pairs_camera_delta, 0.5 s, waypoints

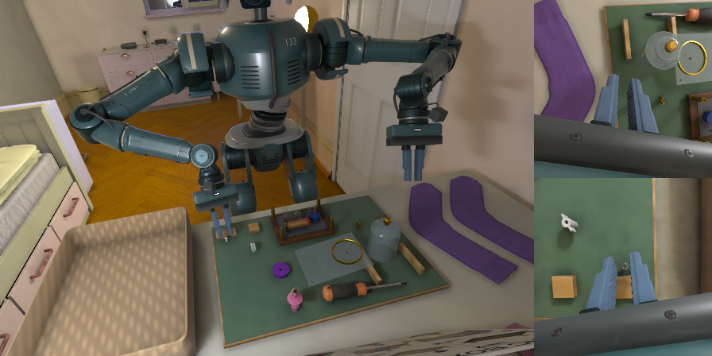R -113 142 790, 23 96 14, -92 26 -29, 16. L 347 -5 707, 2 100 6, -100 1 10, 12. Base. Camera 590, -7 -84 -55

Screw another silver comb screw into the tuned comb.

R: position x=+1 y=+9 z=+8
